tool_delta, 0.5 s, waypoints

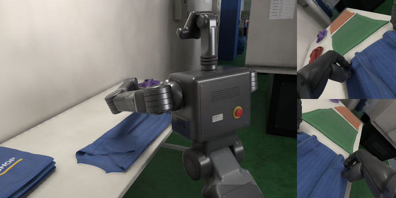R 131 587 1401, 0 100 1, 41 -1 91, 15, tips 15 31 124, 21 64 126, 4 58 125, -13 55 122, -28 58 109. L -59 587 1489, 0 100 1, -41 1 -91, 8, tips 15 -34 124, 21 -58 126, 4 -56 126, -13 -52 122, -28 -56 110. Base. Camera 1405, -1 33 94, 100 3 0

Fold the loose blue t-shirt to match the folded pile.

R500496503501499500485t500509500i500492500m500490500r500493500l500492500 L500506505500501500492t500492499i500509499m500509500r500505499l501507500 B500500500
